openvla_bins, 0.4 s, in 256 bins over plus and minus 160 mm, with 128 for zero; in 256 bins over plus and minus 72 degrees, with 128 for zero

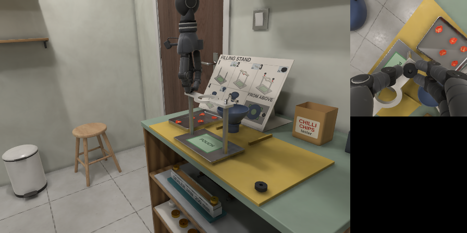R 52 -109 822, 6 94 34, 39 -33 86, 20, tips 0 -22 177, 15 21 178, -15 20 178. Base. Camera 386, -5 -94 -34

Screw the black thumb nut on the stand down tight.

129 126 128 125 66 105 53 128 124 128 128 130 128 128 133 128 128 128 128
